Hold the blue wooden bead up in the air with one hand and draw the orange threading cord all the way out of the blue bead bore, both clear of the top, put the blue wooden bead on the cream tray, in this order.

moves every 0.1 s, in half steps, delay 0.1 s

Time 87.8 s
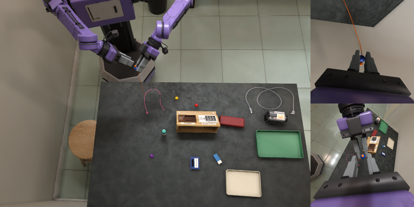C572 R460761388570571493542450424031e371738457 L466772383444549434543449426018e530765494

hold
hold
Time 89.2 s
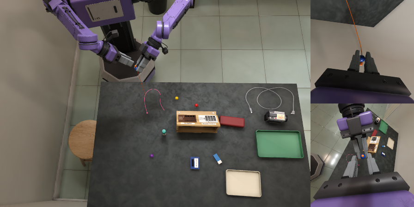C572 R460761388570571493542450424031e371738457 L466772383444549434543449426018e530765494

hold
hold
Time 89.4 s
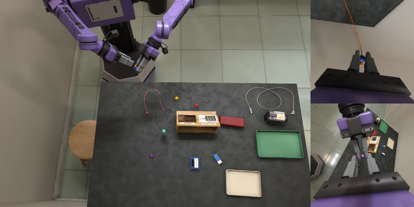C572 R460761388570571493542450424031e371738457 L466772383444549434543449426018e530765494

hold
hold
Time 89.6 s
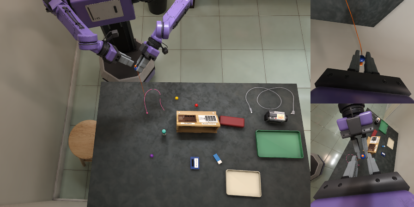C572 R460761388570571493542450424031e371738457 L466772383444549434543449426018e530765494

hold
hold
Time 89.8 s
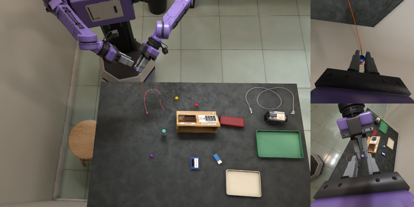C572 R460761388570571493542450424031e371738457 L466772383444549434543449426018e530765494

hold
hold
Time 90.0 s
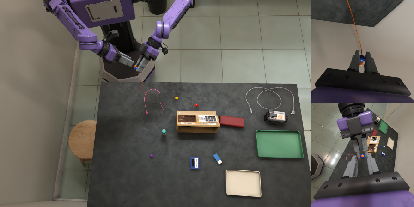C572 R460761388570571493542450424031e371738457 L466772383444549434543449426018e530765494

hold
hold
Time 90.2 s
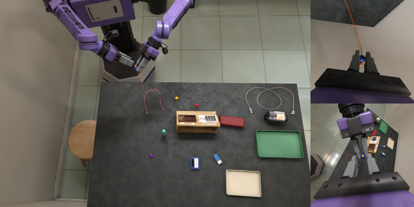C572 R460761388570571493542450424031e371738457 L466772383444549434543449426018e530765494

hold
hold
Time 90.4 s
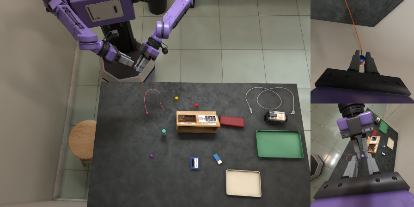C572 R460761388570571493542450424031e371738457 L466772383444549434543449426018e530765494

hold
hold
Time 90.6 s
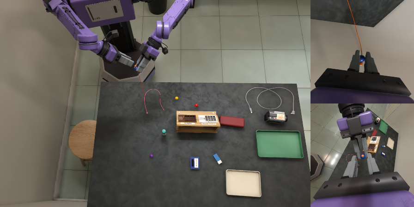C572 R460761388570571493542450424031e371738457 L466772383444549434543449426018e530765494

hold
hold
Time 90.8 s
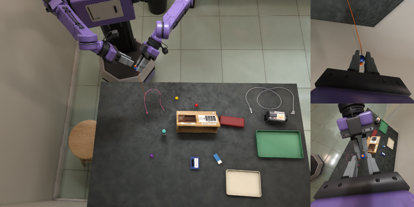C572 R460761388570571493542450424031e371738457 L466772383444549434543449426018e530765494

hold
hold
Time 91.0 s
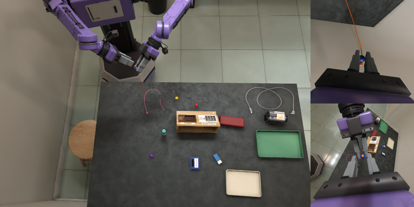C572 R460761388570571493542450424031e371738457 L466772383444549434543449426018e530765494

hold
hold
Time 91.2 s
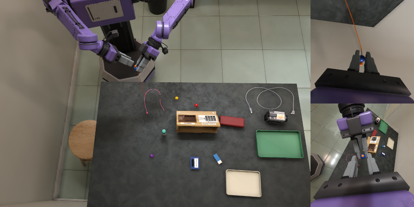C572 R460761388570571493542450424031e371738457 L466772383444549434543449426018e530765494

hold
hold
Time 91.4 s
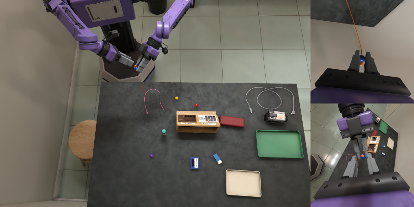C572 R460761388570571493542450424031e371738457 L466772383444549434543449426018e530765494

hold
R514514497
R530530496500498500500
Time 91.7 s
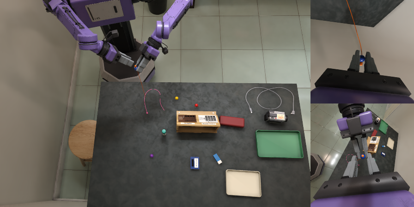C572 R460761388570571493542450424031e371738457 L466772383444549434543449426018e530765494

R537538495
R534534495
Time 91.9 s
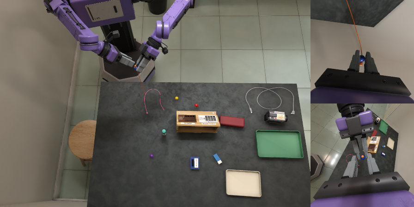C572 R462762388570571493542450424031e372739456 L466772383444549434543449426018e530765494

R521520496
R510510499
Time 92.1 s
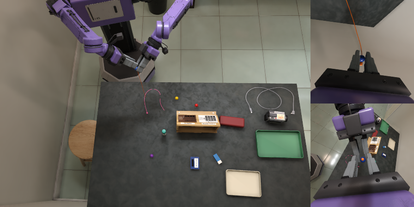C572 R465766387570571494543451424031e374741455 L466773383444549434543449426018e530765494

hold
R500500500500500500476
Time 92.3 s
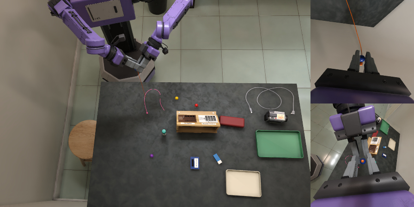C572 R466767387570571494543451424031e375742455 L466773383444549434543449426018e530765494

hold
hold
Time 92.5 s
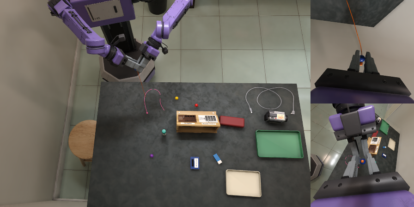C572 R466767387570571493543450424022e375742455 L466772383444549434543449426018e530765494

hold
R499498501 L499500499
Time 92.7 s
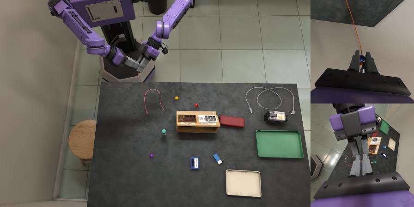C572 R466767387570571494543451424008e375742455 L466773383444549433543449426018e530765494

R491486506500500500497 L500512494
R483470511501502499500 L500528486e499502493
